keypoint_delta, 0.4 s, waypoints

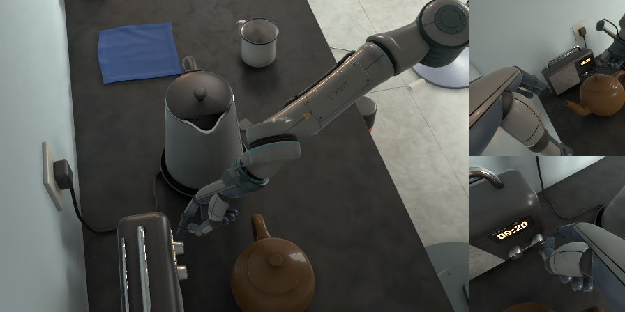R -41 858 423, -7 73 -68, -75 41 52, 0, tips 33 78 94, 29 110 116, 5 29 74, -8 26 69, -19 28 64. L 219 695 212, -28 92 26, 96 27 8, 93, tips 15 10 122, 21 -103 119, 4 -105 123, -13 -106 119, -28 -102 98. Camera 935, 0 82 58, 100 0 0

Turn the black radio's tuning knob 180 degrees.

R504491482501500501501500501t500500500i500500500m500500501r500501500l501500500 L500500500
